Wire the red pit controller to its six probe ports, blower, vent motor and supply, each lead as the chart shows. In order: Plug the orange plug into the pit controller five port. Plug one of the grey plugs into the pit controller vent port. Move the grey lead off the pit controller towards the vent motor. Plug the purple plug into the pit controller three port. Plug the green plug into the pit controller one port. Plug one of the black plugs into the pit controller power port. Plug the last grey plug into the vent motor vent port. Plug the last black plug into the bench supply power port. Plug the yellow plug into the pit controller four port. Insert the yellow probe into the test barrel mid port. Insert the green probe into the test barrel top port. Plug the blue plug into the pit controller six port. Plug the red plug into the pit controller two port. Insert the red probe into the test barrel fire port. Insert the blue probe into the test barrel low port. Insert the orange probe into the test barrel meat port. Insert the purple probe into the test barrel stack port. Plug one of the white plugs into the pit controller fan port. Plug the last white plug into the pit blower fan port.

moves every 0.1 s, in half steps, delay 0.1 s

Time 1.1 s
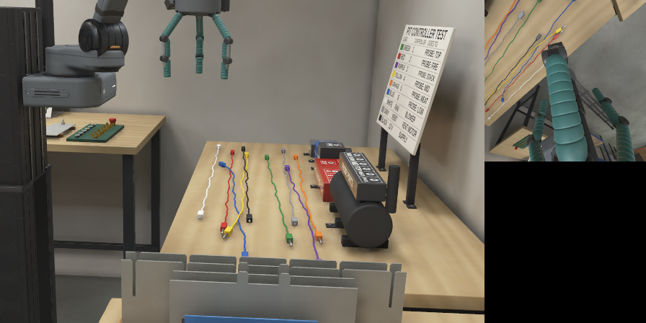C514 R479541591500600500501500400128e436460631

hold
B505500500
B518499500
B532499500
B539499500
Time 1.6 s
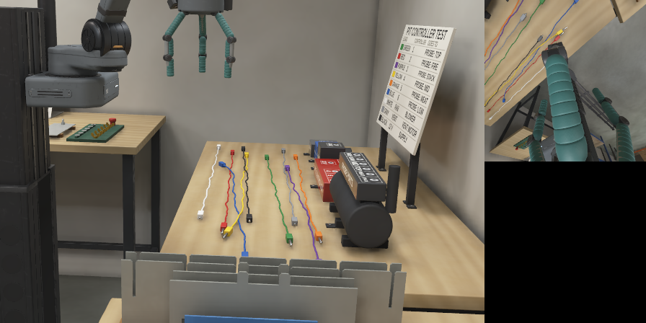C514 R483540591501600500501500400128e439460630

B536499500
B522500500
B506500496
B498500485
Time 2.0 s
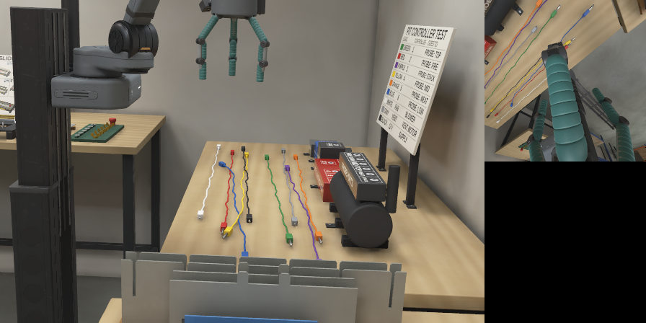C514 R498541590499600500501501400128e454460630

B498500469
B499500454
B500500443
B501500436
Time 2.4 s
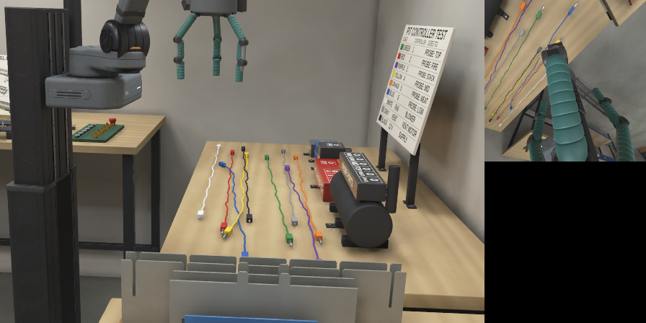C514 R486541579500600500490500401128e449460625

B500500435
B500500440
B500500451
B500500464
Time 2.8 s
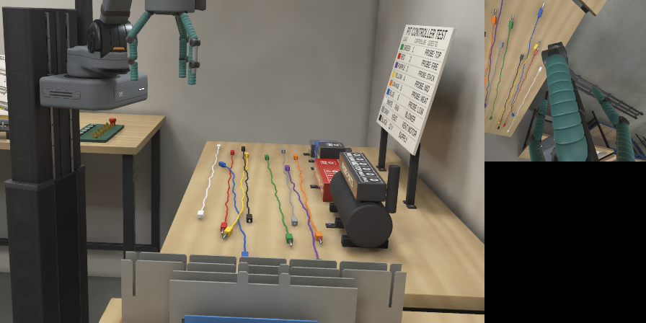C514 R465541561500600501471501404128e437460613

B500500480
hold
hold
hold
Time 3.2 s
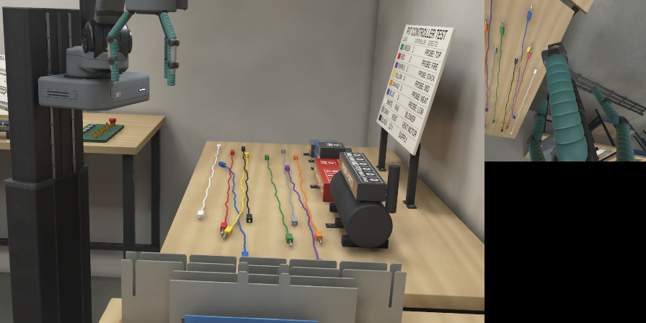C514 R459541558500600501466501406128e432460610

hold
hold
hold
R500506500e500506500
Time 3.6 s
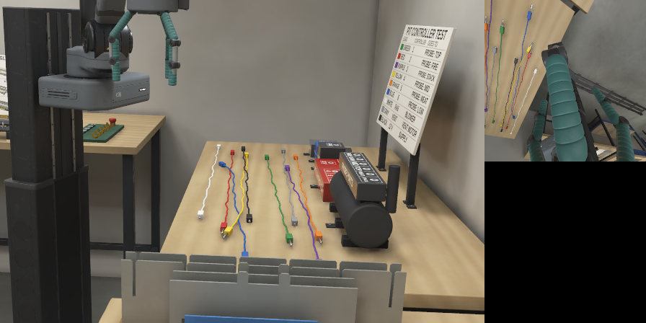C514 R459541558500600500466500406128e433460610

R500518500e500518500
R500530500e500530500
R500540500e500538500
R500550500e500542500
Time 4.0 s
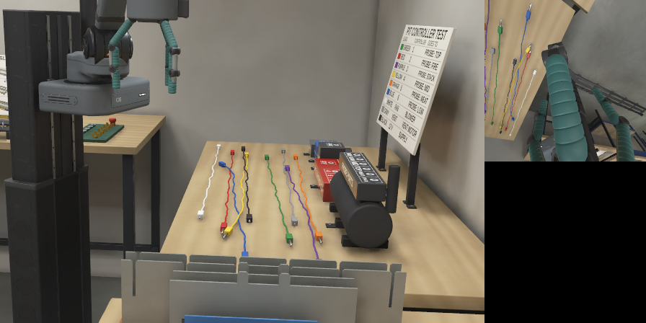C514 R459546558500600500466500406128e433464610

R500550500e500542500
R500544500e500540500
R500540500e500540500
R500540500e500540500
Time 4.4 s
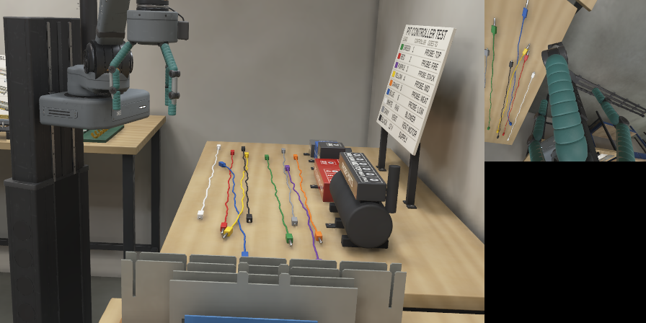C514 R459556558500600500466500406128e433473610

R500536500e500540500
R500538500e500540500
R500540500e500540500
R500540500e500540500
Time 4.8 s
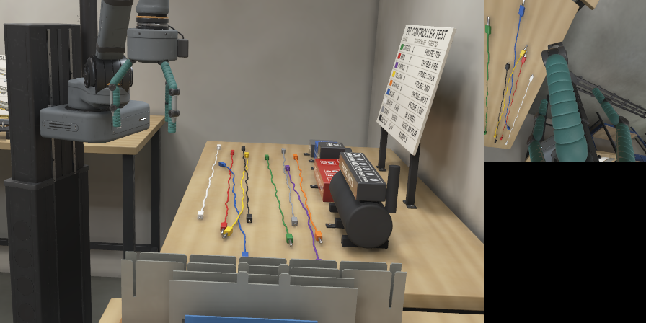C514 R459565558500600500466500406128e433482610

R500540500e500540500
R500538500e500540500
R500540500e500540500
R500540500e500540500
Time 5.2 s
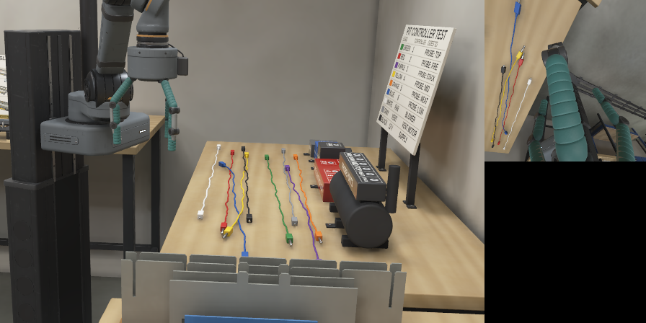C514 R459574558500600501466500406128e433491610

R500538500e500540500
R500532500e499540502
R500522500e499534502
hold
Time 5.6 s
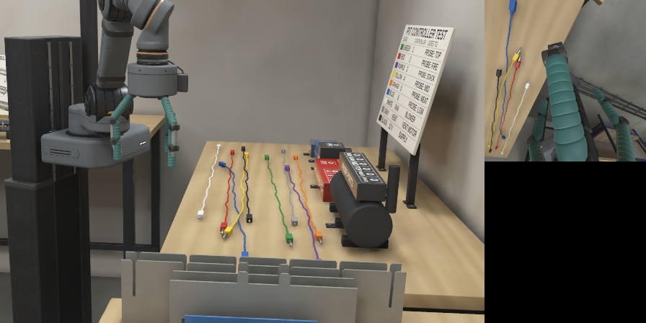C514 R459582558500600501466501406128e433500610

hold
hold
hold
hold
R508492516500502500460
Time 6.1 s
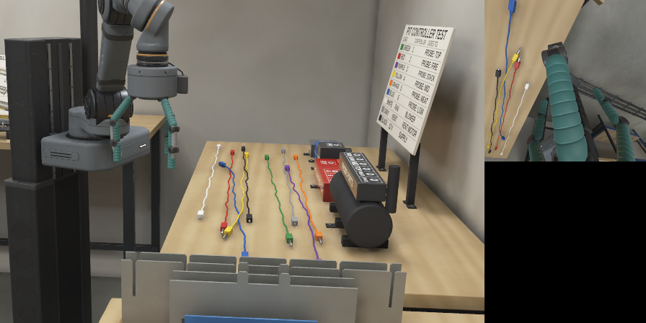C514 R459582558500600500466500406128e433502610

R518484536502504501460
R529488554504508505460
R537496570507514508460
R544504585510518510460
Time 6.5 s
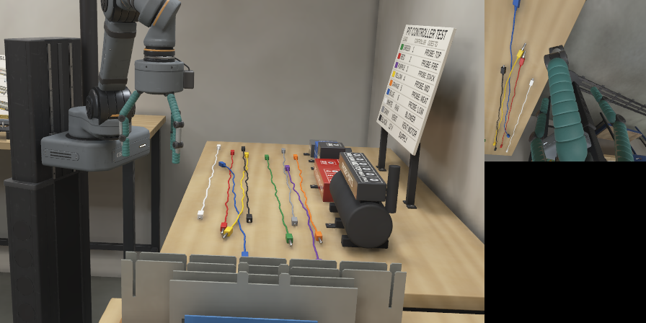C514 R463580565499600502463501407116e434500615

R549506594513524512460
R551510596514528515460
R550514597514528515460
R550514597515528514460
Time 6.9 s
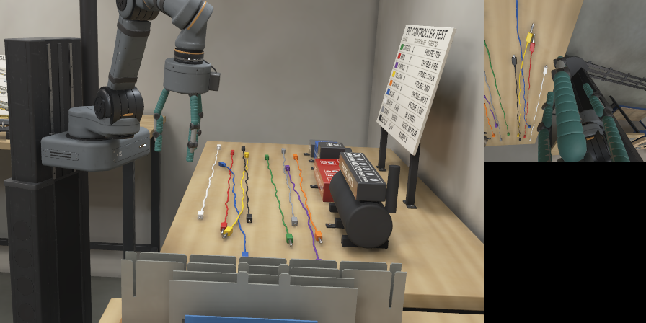C514 R473581585490599511447504415080e442500622

R548514596515528514460
R548516596515528514465
R548516596513528512500
R548516596513526512500
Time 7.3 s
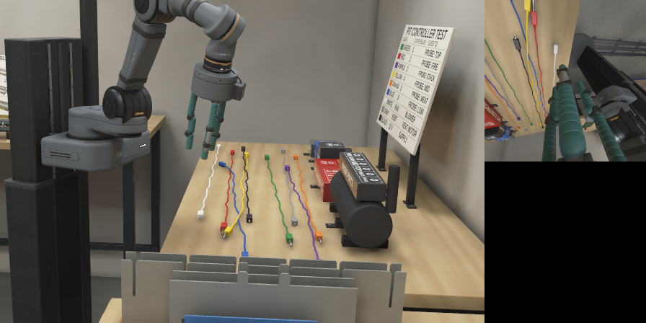C514 R483584607483596524429505430044e452501627

R548516596514526511500
R549516594514526511500
R548516596513526512500
R548516596512526511500
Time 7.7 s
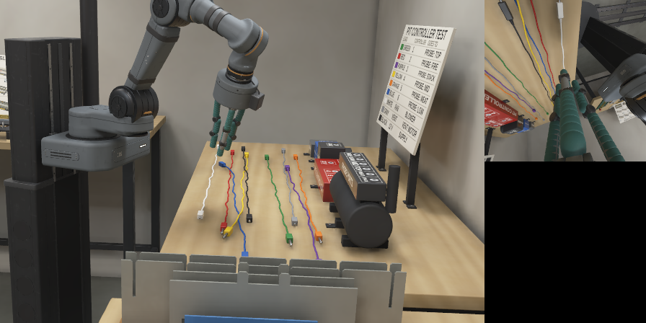C514 R493588628479591537416503446027e462503632

R548516596512526511500
R548516596513526512500
R548516596513526512500
R550514597514526511500
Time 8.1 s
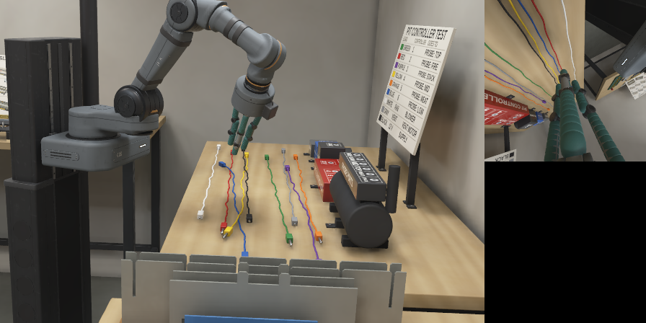C514 R504591650478585549407497463027e471506639

R548514599514526511500
R548514596512526511500
R548512596512526511500
R550512597513526512500
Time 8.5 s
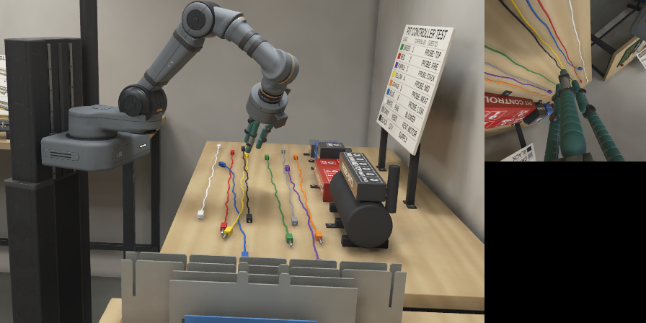C514 R514595672480577560402489482027e479510646

R551512596513526512500
R551510596513528512500
R550510597513528512500
R548510596512528511500
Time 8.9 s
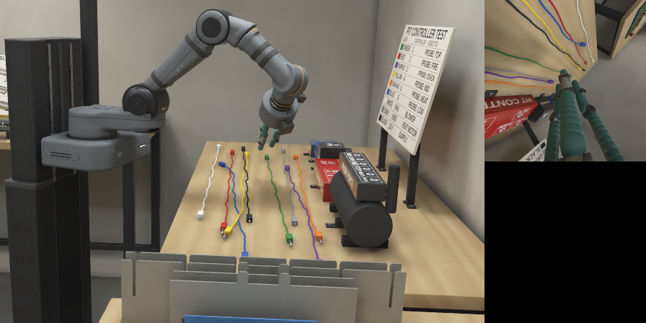C514 R524597694485569571402479500027e487515654

R551510596512528511500
R551512596513528512500
R551512596512526511500
R551514596510524510500
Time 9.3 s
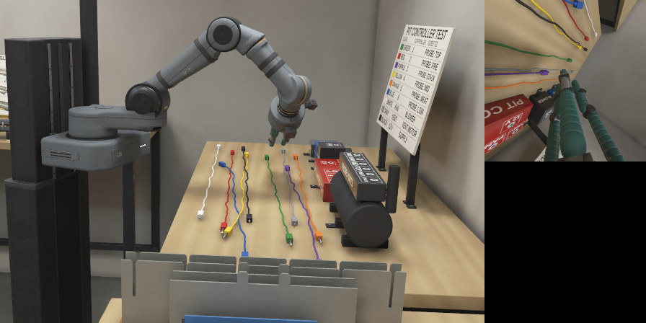C514 R535600716492561579407467516027e493519664

R549516594508520506500
R549518594506516505500
R547522590503512502500
R541526578503506500500
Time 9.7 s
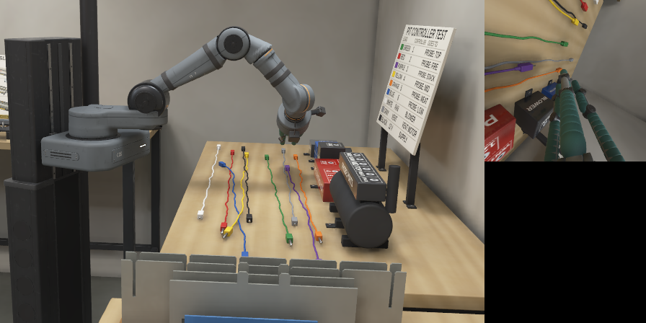C514 R545604738500555583413458527027e499526676

R535530564
R526532545500502497500
R517530528
R509524514
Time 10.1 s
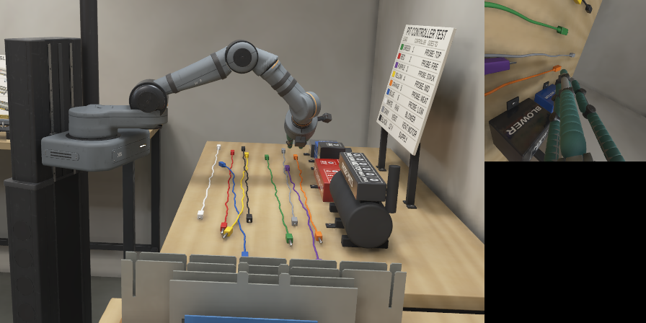C514 R552610753501554584414457529027e503535686

R504518505
hold
R501502498
hold
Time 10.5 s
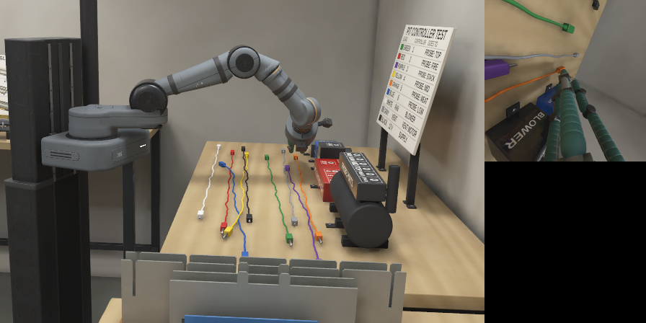C514 R553614755502554584414458529027e505538687

hold
R502502511500500500504
R502502524
R502506534500498500500
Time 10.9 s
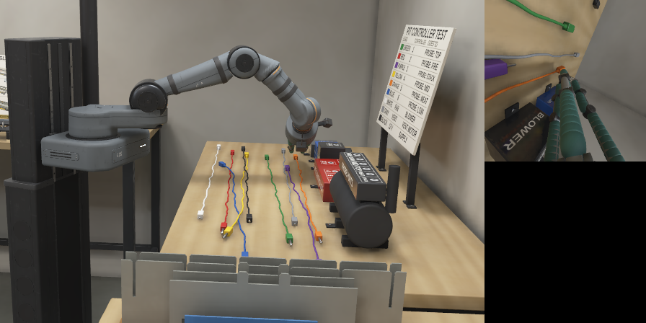C514 R553615756502554584414458529030e505538688

R501512538500496500500
R501522536501496498500
R502530527
R502528517500500500500
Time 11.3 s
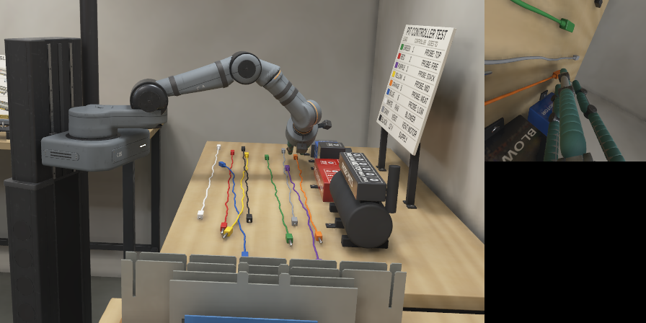C514 R553618764500554584413458527031e506543693

R501520508
R500512503
R500508500
hold
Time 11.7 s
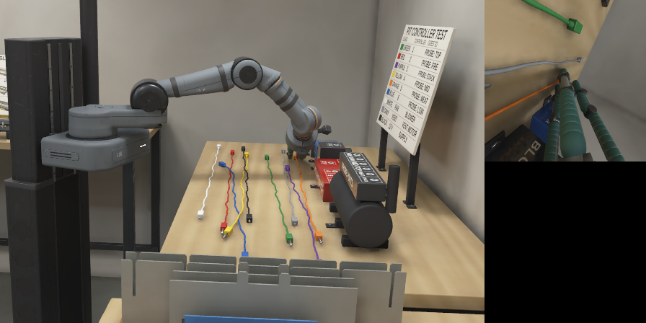C514 R553622766500554584413458527031e507547694

hold
hold
R501504498498498499490
R501504498498498499490
R503504500498500499469
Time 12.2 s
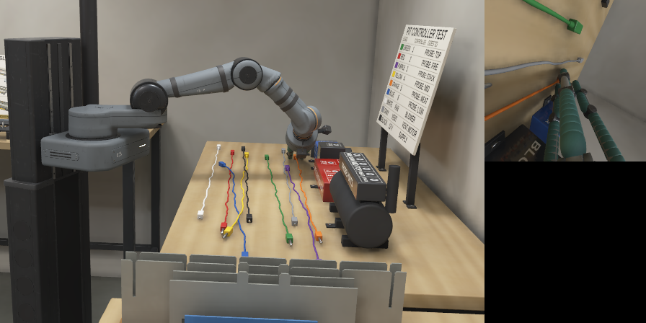C514 R553622766499554584413458526030e507547694

hold
hold
hold
hold
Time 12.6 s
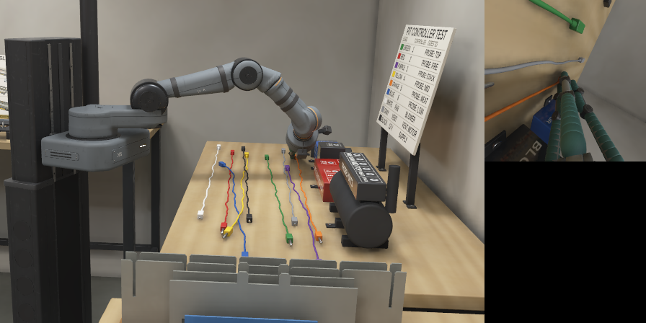C514 R554623766499555584413459526017e507548695

hold
hold
hold
R497482488
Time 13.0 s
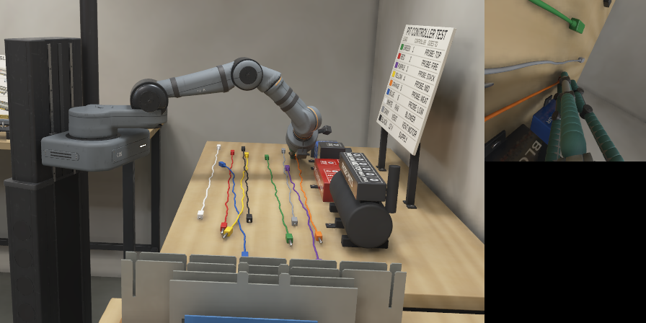C514 R554622766500555584413459527016e507547695

R494464475498500499500
R488456456491494496500
R484456445484488491500
R484464441478486486500
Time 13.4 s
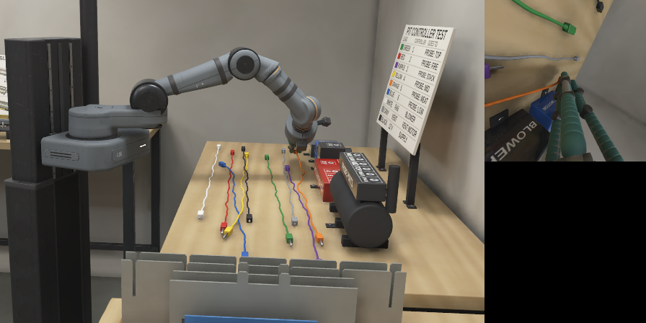C514 R552615759500558581411463526016e505540692

R484476441474482485500
R489484442472480484500
R493488442470482483500
R496488442470482483500
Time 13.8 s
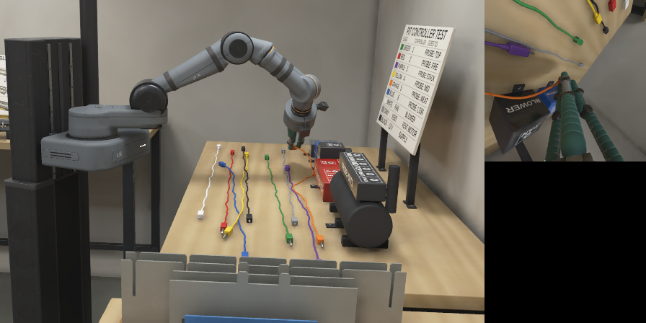C514 R549609746499573569404479520016e500529688

R497488440470482483500
R501490438472482481500
R504490435472482481500
R506490435470482483500
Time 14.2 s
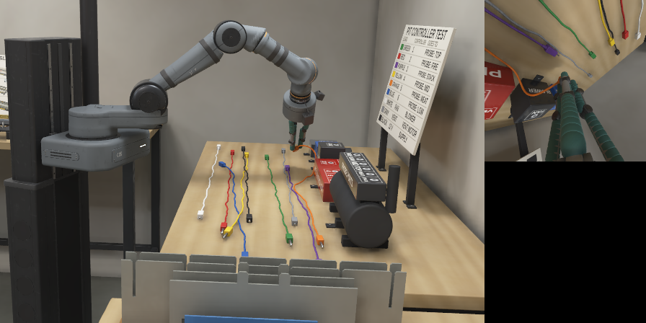C514 R549607732502586552401497509016e494521687

R509490434470482483500
R512490434472482484500
R513488432472482484500
R516486435472482481500
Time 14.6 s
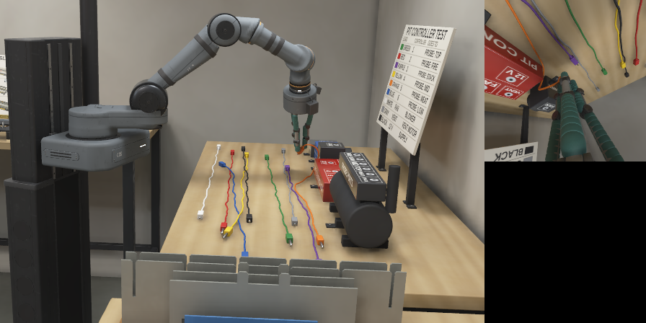C514 R552604718508594533401511495016e490516686

R515486436472482481500
R517484438472484481500
R520484437472484481500
R520484440470484483500
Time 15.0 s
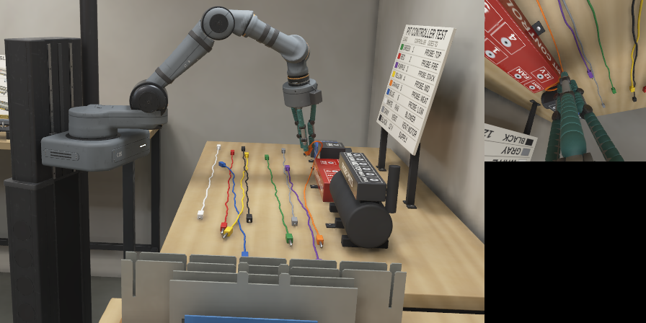C514 R556601703520597515405523478016e486512685

R520482440470482483500
R520482443472482481500
R519482444472484481500
R519480444472484481500
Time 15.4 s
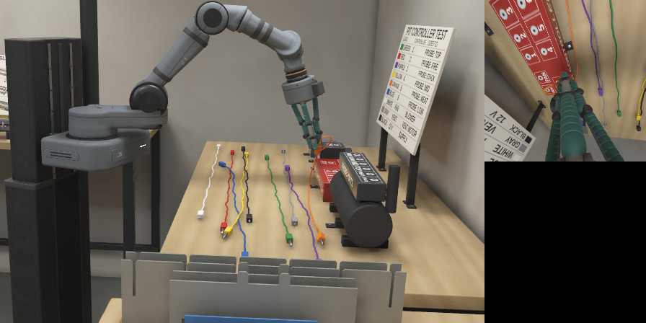C514 R561597690533594498413529460016e481509685

R519480444472484481500
R520480440472484481500
R522478431473484482500
R523490430483490490500
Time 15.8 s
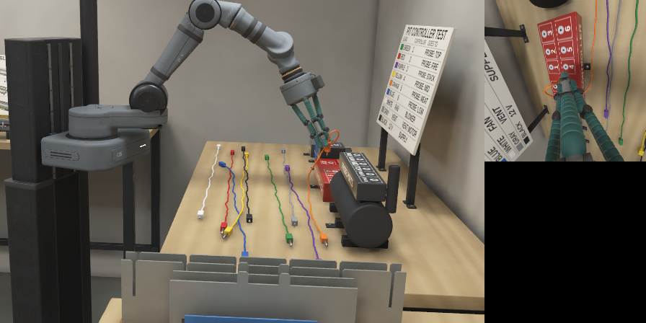C514 R565593677547587484424531442016e477505684

R522506434491496496500
R519524454
R512532477
R506528492
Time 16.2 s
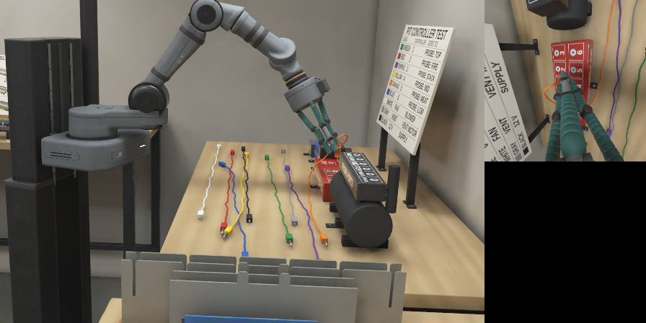C514 R570595665551584481427530438016e479506679

R501518498
R500508500
R500502500
hold
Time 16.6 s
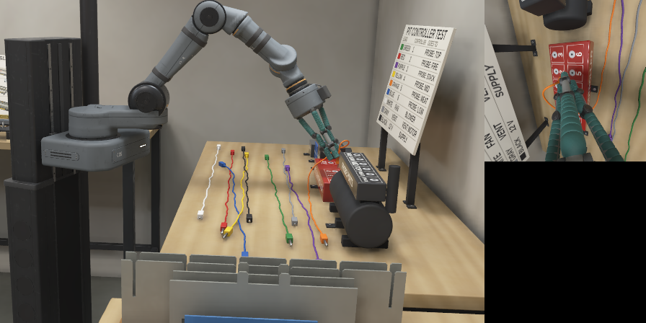C514 R570599665551584480427530438016e481508679

hold
R498502499
R497504498
R497508498
R498510499
R500512500
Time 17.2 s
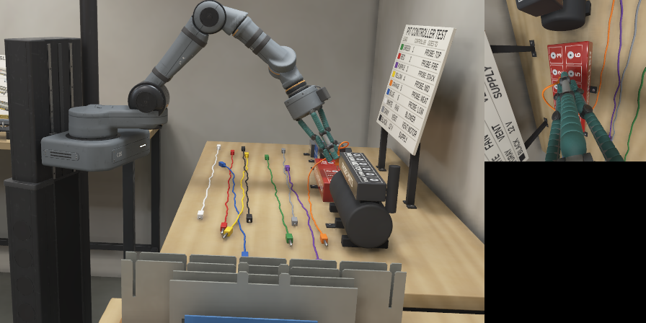C514 R570600664551584480427530438016e481508679

R500512500
R500510500
R500510500
R500510500
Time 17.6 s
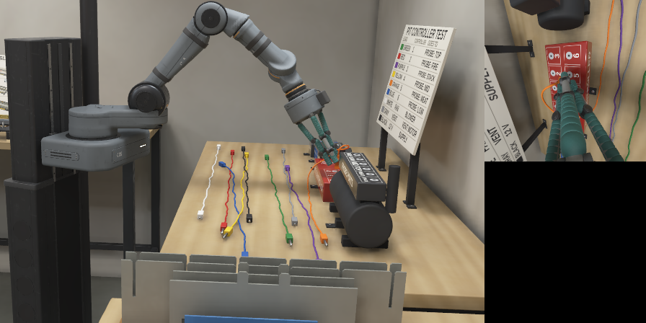C514 R570603664551584480427530438016e482509679

R500510500
R500512500
R500512500
R500512500
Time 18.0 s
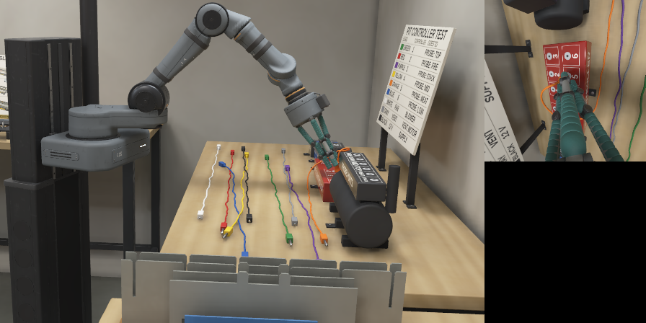C514 R570605664551584480427530438016e483510680

R500514500
R500518500
R499520502
R499520502
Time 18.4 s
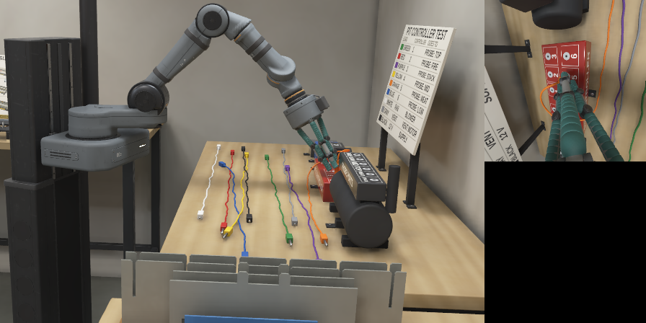C514 R570606664552583480428531438016e484510680

R499524502
R499528502
R499532502
R499536502
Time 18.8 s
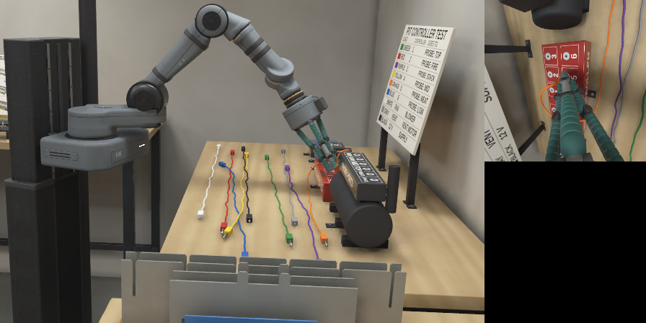C514 R570607664553582480428531438016e484511681

R499540502
R499538502
R496542502502500507500
R503504500502500504500
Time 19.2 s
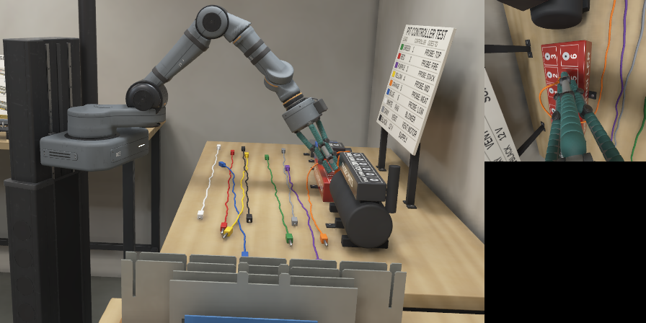C514 R570608664554581480429532438016e484512682

hold
hold
hold
hold
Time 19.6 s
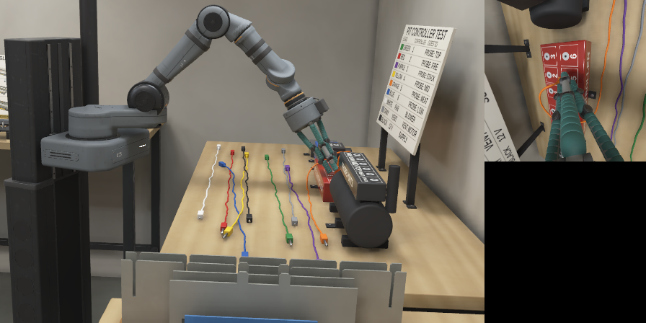C514 R570608664553583480428531438016e484511681

hold
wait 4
R501502498500500500511
hold
hold
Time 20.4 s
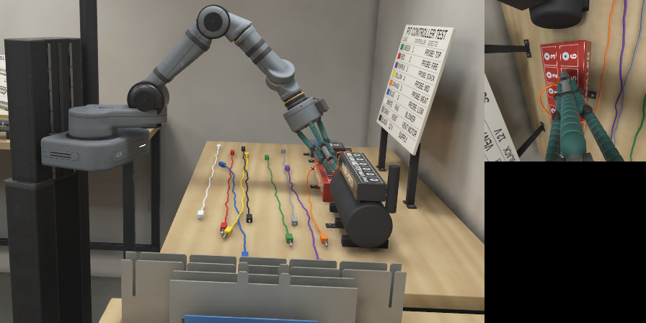C514 R570608664553583480428531438017e484511681

hold
R500502500
hold
R497496500
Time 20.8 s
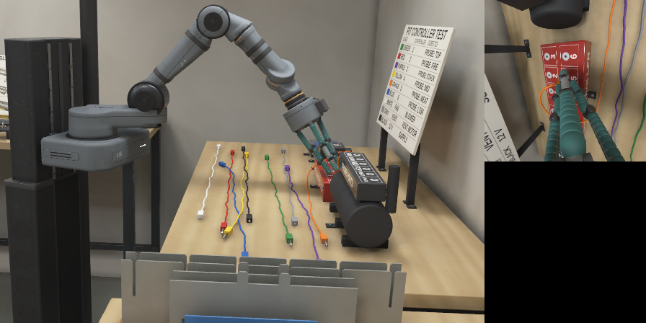C514 R570608664553583480428531438027e484511681

R485482504500500503500
R470466503
R455450496500498503500
R448446489498496506500
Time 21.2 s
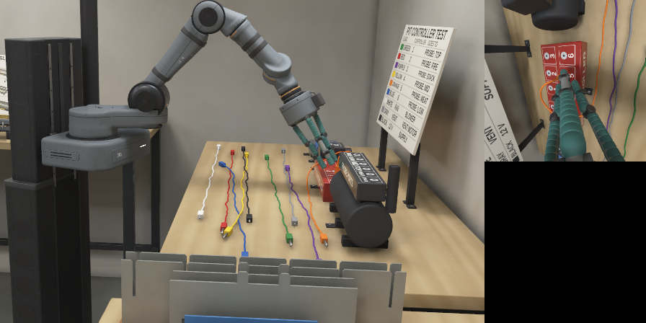C514 R566603664552583480428530438027e480508681

R451454476492488514500
R457466470487480520500
R468478473485478524500
R474484478484478525500
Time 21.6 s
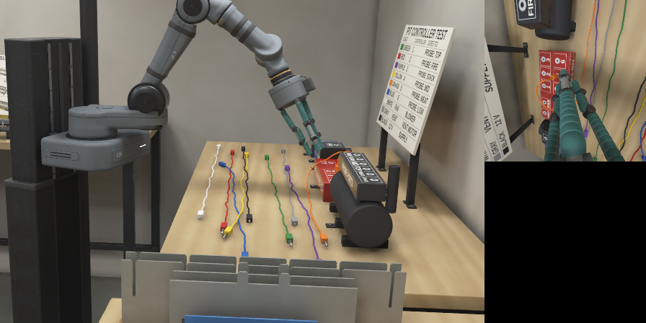C514 R556593659545587479433518428027e470501676

R478488479484476525500
R481490478484476525500
R484492475485478524500
R482494477483478522500
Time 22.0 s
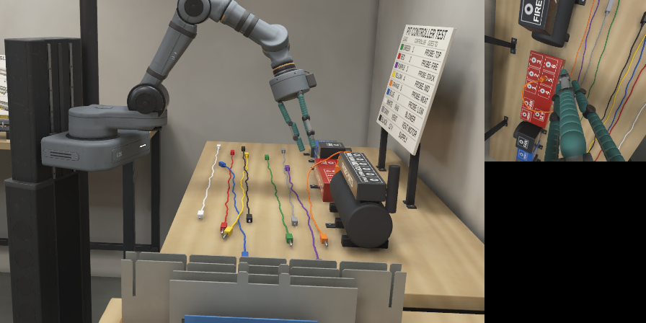C514 R551590654532591475446496416027e471502673

R484494475483478522500
R485494476484478525500
R484496475484478525500
R485498474483478522500
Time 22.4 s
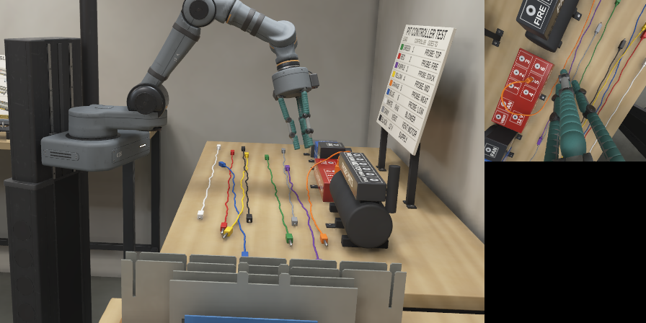C514 R547589649521592468463477410027e474503672

R486496475483478522500
R486498475483478522500
R489500474483478522500
R489500474485478524500
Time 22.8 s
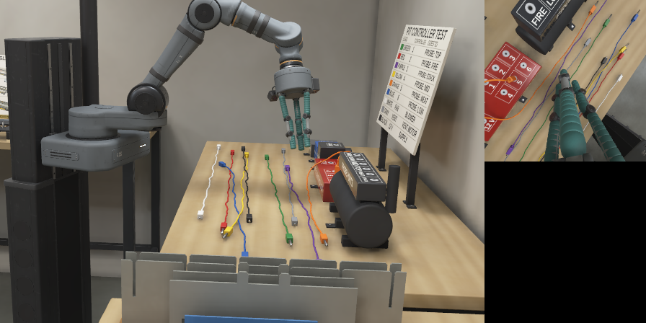C514 R544588643512590459484461409027e478505672

R488502473485478524500
R488502473483478522500
R491504476482478524500
R492504477482478524500
